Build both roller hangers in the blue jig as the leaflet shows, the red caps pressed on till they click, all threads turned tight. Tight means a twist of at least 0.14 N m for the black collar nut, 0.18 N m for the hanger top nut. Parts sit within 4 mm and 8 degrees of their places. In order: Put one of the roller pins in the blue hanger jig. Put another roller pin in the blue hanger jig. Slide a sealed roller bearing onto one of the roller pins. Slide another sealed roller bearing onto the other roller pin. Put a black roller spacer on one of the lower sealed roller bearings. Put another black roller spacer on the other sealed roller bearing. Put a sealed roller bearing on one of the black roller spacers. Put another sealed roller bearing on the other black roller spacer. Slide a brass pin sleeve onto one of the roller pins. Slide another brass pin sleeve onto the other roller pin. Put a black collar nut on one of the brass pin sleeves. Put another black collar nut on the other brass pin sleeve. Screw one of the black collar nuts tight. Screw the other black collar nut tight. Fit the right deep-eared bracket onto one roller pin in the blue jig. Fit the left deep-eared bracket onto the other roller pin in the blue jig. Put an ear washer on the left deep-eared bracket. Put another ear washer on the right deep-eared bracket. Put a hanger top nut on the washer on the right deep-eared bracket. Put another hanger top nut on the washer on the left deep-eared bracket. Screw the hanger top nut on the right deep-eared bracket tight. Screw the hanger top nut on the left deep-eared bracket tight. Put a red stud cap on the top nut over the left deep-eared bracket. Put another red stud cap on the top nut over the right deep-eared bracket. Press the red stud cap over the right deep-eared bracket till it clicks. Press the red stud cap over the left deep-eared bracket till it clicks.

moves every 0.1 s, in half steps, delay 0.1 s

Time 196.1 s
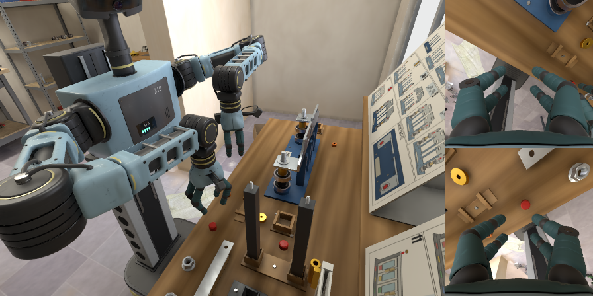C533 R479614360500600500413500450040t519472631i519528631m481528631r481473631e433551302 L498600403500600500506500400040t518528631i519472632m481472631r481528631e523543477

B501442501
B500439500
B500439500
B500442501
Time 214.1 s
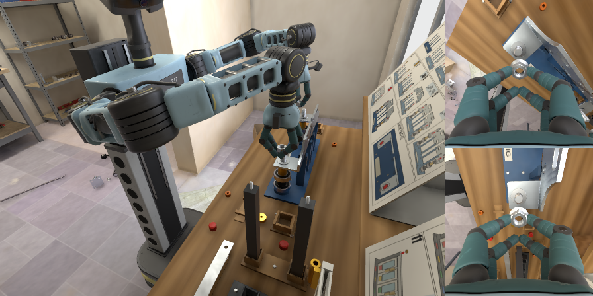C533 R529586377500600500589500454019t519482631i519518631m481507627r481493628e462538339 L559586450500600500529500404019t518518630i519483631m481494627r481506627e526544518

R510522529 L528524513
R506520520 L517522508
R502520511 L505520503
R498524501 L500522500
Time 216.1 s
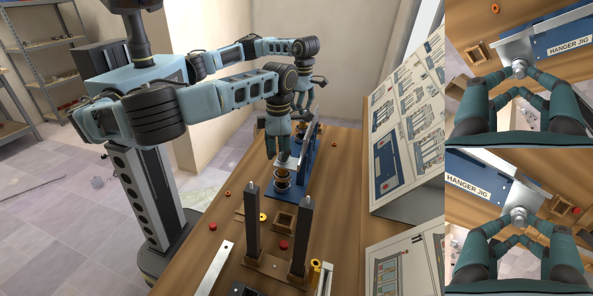C533 R529596387501600500489500401018t519483631i519518630m481506627r481494627e466538343 L566596457500600499421500438018t518519631i519484630m481494627r481506627e525549522

R508504520500638502500e511486525 L519502506502638500500
R510504517500638500500t500509497i500485495m500496498r500504498 L520502501500638500500
R513504515500630500500 L519502498500630500500
R510502510500594500500 L513502497500596500500
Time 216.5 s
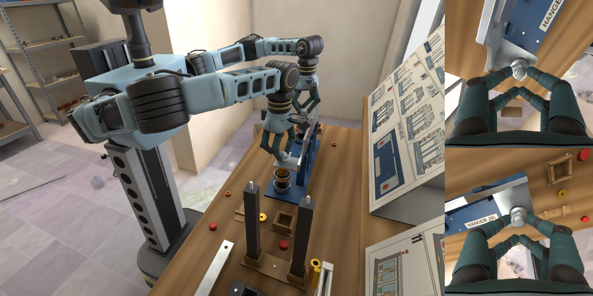C533 R531596390500600499424500436018t519483631i519518630m481506627r481494627e467535347 L569596458500600500401500510018t518519631i519484630m481494627r481506627e526549521

R505502505500554500500
hold
hold
hold
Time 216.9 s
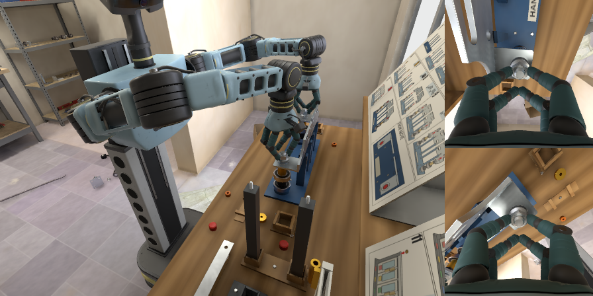C533 R532596391500600499407500463018t518483631i519518630m481506627r481494627e468534349 L570596458500600500409500541018t518518631i519484630m481494627r481506627e526550520

Li499520491m500508496
R496502499502496500500t500504499i500493498m500498499r500502499 L498500501502496500500t500494498i499511496m500504498r500496498
R496500499502488500500t500499500i500499500m500499500r500499500 L496500501502488500500t500501500i500501500m500501500r500501500
R493500494502458500500t500498500i500502500m500502500r500498500 L489500502502458500500t500502500i500498500m500498500r500502500
R486500491502416500500t500496500i500504500m500504500r500496500 L483500502500416498500t500504500i500496500m500496500r500504500e497494505
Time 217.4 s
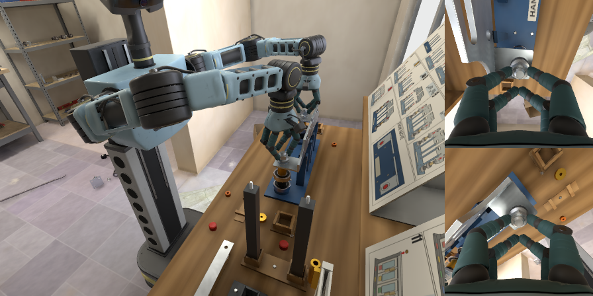C533 R532596391500600500408500461020t518482631i519518631m481507628r481493628e468534349 L570596458500600500408500539020t518519631i519484630m481494627r481507627e526550520

R483498486500380500500t500496500i500505500m500505500r500496500 L477500501500380498500i500496500m500496500e493494511
R482498481500358500500 L474498498500358498500e497494505
R485498478500350500500t500499500i500501500m500508502r500492502 L473496492500350500500i500499500e497494503
R491500475500346500500m500509502r500491502 L476498488500346500500t500499500
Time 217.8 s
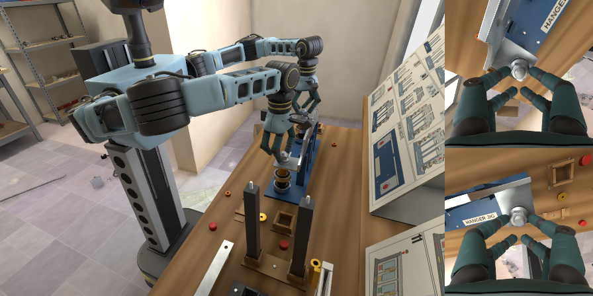C533 R530596389500600500443500418029t519477631i519523631m481511628r481489628e467536346 L568596458500600500401500484028t518523631i519479631m481490627r481510627e525549521

R498500475502346500500m500509502r500491502 L479498485500346500500m500493502r500507502
R502498474500346500500m500506502r500494502e498516489 L482498481500346498500i500499500m500491503r500509503
R505498477500346500500m500504501r500496501e499514494 L487498478500346498500m500490503r500510503
R511498480500346500500e502514499 L491498475500346500500i500498500r500507502
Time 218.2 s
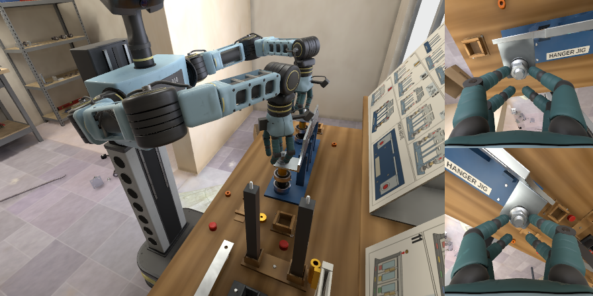C533 R530596385500600500525500403029t519477631i519523631m481520630r481480630e466539342 L564596456500600500447500415027t518522631i519479631m481485629r481515629e525548521

R510500484500372500500e506514501 L495498478500372500500m500496501
R506500491500416500500 L497498485500418500500
Lm500498500
Lr500501500
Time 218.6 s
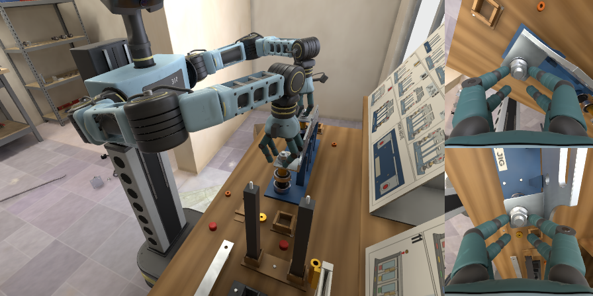C533 R531596382499600500583500445029t519477631i519523631m481522630r481478631e466541342 L564596452500600500518500402029t518522631i519477631m481479631r481521631e526547519

hold
hold
Lt500501500
R499500498500502500500t500505500i500496500m500496500r500504500 Lt500496500i500504500m500504500r500496500
R496500499500510500500 L498500500500508500500
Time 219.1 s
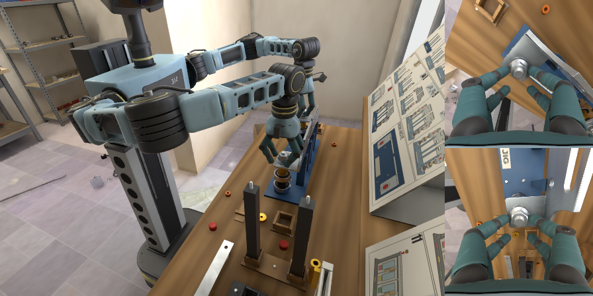C533 R532596382500600500587500450029t519477631i519523631m481522630r481478631e466541342 L564596452500600500524500403029t518522631i519477631m481477631r481522631e526547519

R496498499500518498500i500496500 L498500501500516500500
R496498499500524498500t500499500i500496500m500496500r500504500 L497500503500524500500t500496500i500504500m500504500r500496500
R494498501500532498500t500505498i500493498m500494498r500506498 L497498505500532500500t500496499i500506498m500506498r500494498
R490500506502566500500t500516494i500478491m500479491r500521491 L498498510500566500500t500486494i500522491m500522491r500479491
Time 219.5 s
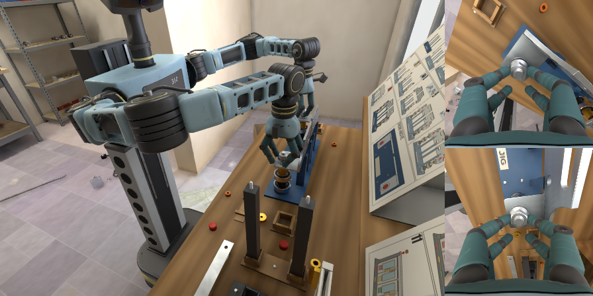C533 R531596382500600500583500444022t519481631i519519631m481518630r481482630e466541342 L564596453500600500517500401022t518518631i519480631m481481631r481518631e526548519

R487500511502602500500t500525488i500466481m500468482r500532482 L498498516500602500500t500477488i500535480m500533481r500467481
R486498517500630500500t500525488i500466480m500472483r500528483 L502498519500630500500i500535480
R487498520500642500500t500523489i500467481m500481488r500519488e502480511 L505498522500642500500t500478490i500534482m500520488r500480488
R493498523500648500500t500521491i500470484m500483491r500517491 L510496519500646500500t500480491i500531484m500517490r500483490e497500505
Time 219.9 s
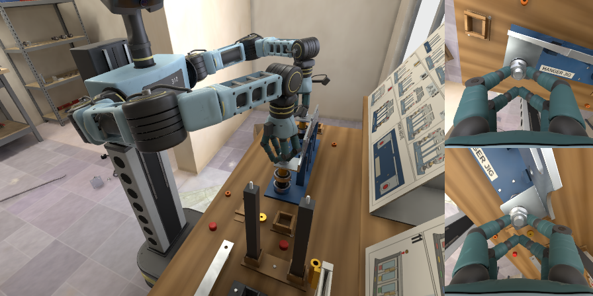C533 R530596384500600500548500412017t518483630i519517630m481505626r481495626e466540342 L564596455500600500470500405018t518516630i519482630m481495626r481505626e526549521

R497496522500650500500t500519492i500472486m500485492r500515492 L515496516500648500500t500481492i500530485m500516491r500484491e497496503
R503496523500650500500t500518493i500473487m500487493r500513493 L518496512500648500500t500482493i500528486m500515492r500485492
R508496520500650500500t500517494i500475488m500488494r500512494 L519496508500648500500t500483493i500527487m500514493r500486493
R510498519502648500500t501516494i500476489m500490495r500510495 L520496503500648500500t500483493i500526488m500513493r500487493
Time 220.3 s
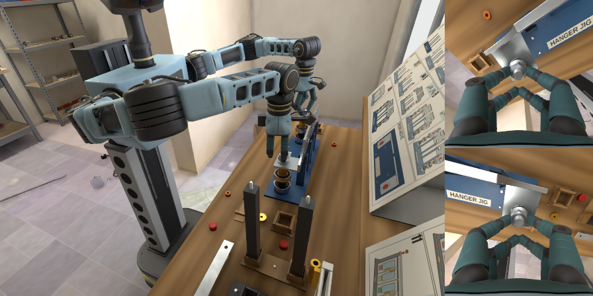C533 R530596387500600500478500403017t518483630i519517631m481505626r481495626e466536345 L566596457500600500414500448018t519516630i519482630m481495626r481505626e525549522

R513498513500642500500t501515494i500478490m500491495r500509495 L519496498500640500500t500484494i500525489m500512494r500488494
R508498508500602500500t501514495i500480492m500493497r500507497 L513496497498602500500t500485495i500523490m500511495r500489495
R505498503500558498500t500512495i500481492m500494497r500506497 L507496497498558500500m500510495r500490495
R500498500500524498500t500512496i500482493m500495498r500505498 Lt500486495i500521491m500509496r500491496
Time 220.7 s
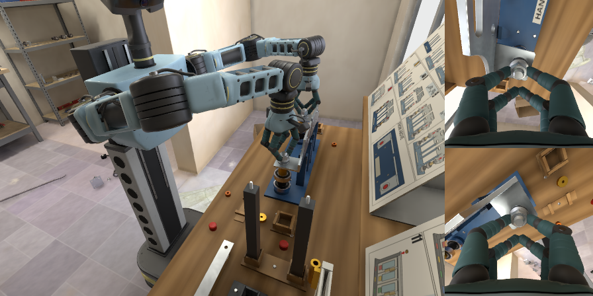C533 R532596390499600500411500455018t519483630i519518631m481506627r481494627e468535348 L570596458500600500405500532018t519517630i519483630m481494627r481505627e526549520

Rt500511496i500483493m500496498r500504498 Lt500487495i500519492m500507496r500493496
R496498499 Lt500489496i500518493m500505497r500495497
Rt500510497i500484494m500497499r500503499 Li500517494m500504498r500496498
Ri500485494 Lt500490496i500516494
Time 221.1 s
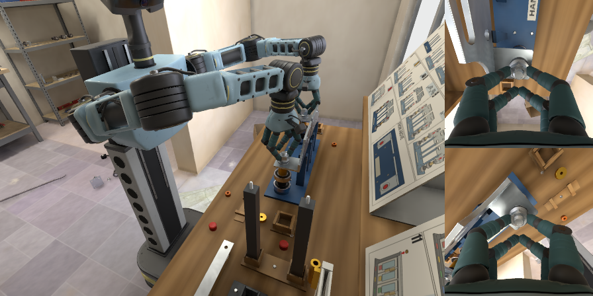C533 R533596390500600500407500464018t519483631i519518631m481506627r481494627e468535348 L570596458500600500409500542018t519517631i519482631m481494627r481506627e526550520

R496498499500496500500t500505498i500492497m500499499r500501499 L496498499500496498500t500495498i500508497m500502499r500498499
R494496501498486500500t500501500i500501500m500500499r500500499 L494496499500488498500t499500500i500501500m500501500r500499500
R490496498498458500500t500498500i500502500m500502500r500498500 L490496500500458500500t500502500i500498500m500498500r500502500
R483496492498416500500t500496500i500504500m500504500r500496500 L484496500500416500500t500504500i500496500m500496500r500504500
R481498485500380500500t500496500i500504500m500504501r500496501 L477498501500380500500t500504500i500496500m500496500r500504500e497496505
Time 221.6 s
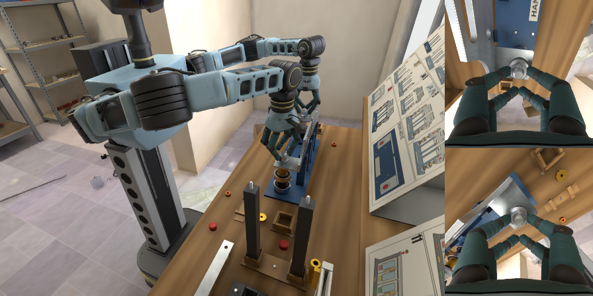C533 R532596391500600500410500457022t519482631i519520631m481508627r481493627e468535348 L570596458500600500406500534022t518519631i519481631m481493627r481507627e526549520

R482498481500358500500 L474498496500358500500t500503500e494492509
R487500478500350500500i500500499m500502500r500498500 L475498492500350500500i500500499m500498500r500502500
R491500475500348500500i500499500e492514482 L476498488500346500500t500499500i500501500m500495501r500506501
R496500474500346500500m500507502r500493502 L479498485500346500500t500499500i500501500m500492502r500508502
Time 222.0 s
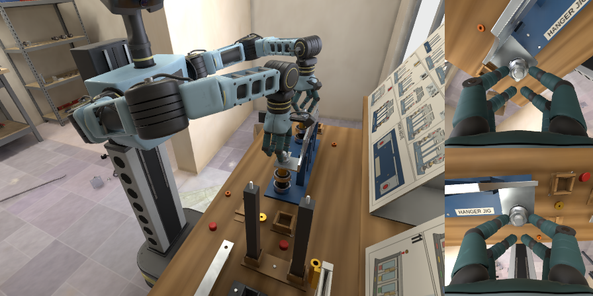C533 R530596388500600500461500408029t519478631i519523631m481511628r481489628e467537345 L567596457500600500407500464029t519523631i519477631m481489627r481511627e525549522

R502498476500346500500m500509503r500491503 L482498481500346498500t500500501i500499500m500491503r500509503
R505498477500346500500i500501500m500509503r500491503 L487498478500346498500t500501500i500499500r500507502
R511500478500346500500r500494502 L491500475500346498500m500495502r500505502
R510498484500372500500 L495500478500372500500e508492483
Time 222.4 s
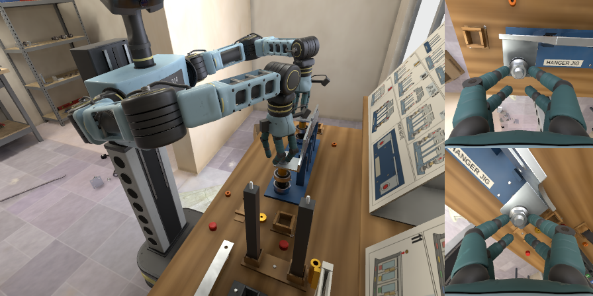C533 R530596385500600500534500406028t519478631i519522631m481517630r481483630e466539342 L564596455500600500457500410028t519522631i519478631m481481630r481518630e526548521

R507500489500418500500m500502500 L497498485500418500500r500502501
Rm500502500r500498500 L497498493
Lm500499500
Rr500499500
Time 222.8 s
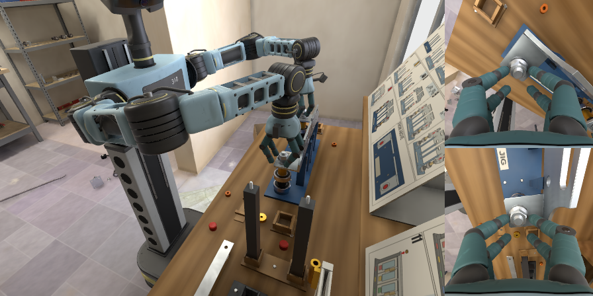C533 R532596382500600500585500447029t519478631i519523631m481522631r481478631e466541342 L564596452500600501522501402029t519523631i519477631m481478631r481522631e526547519

hold
Rt500505500i500496500m500496500r500505500 Lt500496500i500504500m500505500r500495500
R496500501500508500500 L498498501498508500500
R493500503500516500500t500505500i500496500 L497498503498516500500t500496500i500504500m500505500r500495500
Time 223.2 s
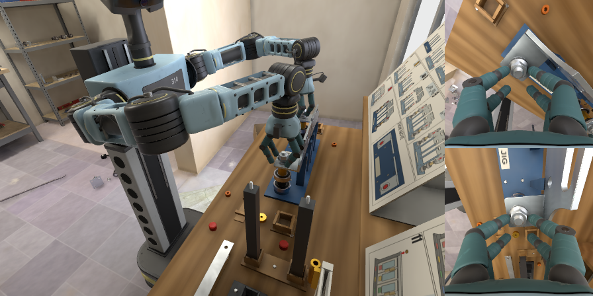C533 R532596382500600500586500449025t519480631i519522631m481521631r481479631e466541342 L564596452500600501523500403026t519521631i519479631m481479631r481520631e527547519

R493500503500524500500t500499500i500496500m500496500r500504500 L497498505498524500500t500496500i500504500m500504500r500496500
R493500503500534500500t500501500i500499500m500499500r500501500 L497498505500532500500t500496499i500507498m500507498r500493498
R490500506500566500500t500510496i500486495m500488496r500513495 L498498510500566500500t500487495i500521491m500520491r500480491
R487500511500600500500t500518493i500475489m500477490r500523489e499488504 L498498516500602500500t500479490i500531483m500529483r500470483
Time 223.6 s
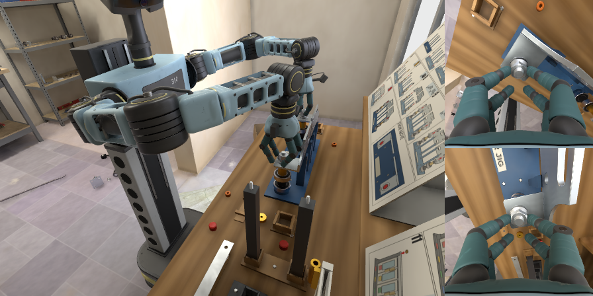C533 R531596383500600500577500436022t519481631i519519631m481518631r481483631e466541342 L564596453500600500509500400020t519518631i519482631m481486630r481514630e526548520

R488498518500628500500t500521490i500470485m500473486r500527485e500482508 L502498519500630498500t500482492i500528486m500521488r500479488
R489498520500640500500t500518492i500473487m500484491r500516491e502480511 L506498520500642498500i500527488m500515493r500485492
R493498523500646500500t500517493i500475488m500488494r500512494 L510498519500646498500t500484494i500525489m500513494r500487493
R497498522500648498500t500516494i500477490m500490495r500510496 L515498516500648500500t500485494i500524489m500512494r500488494
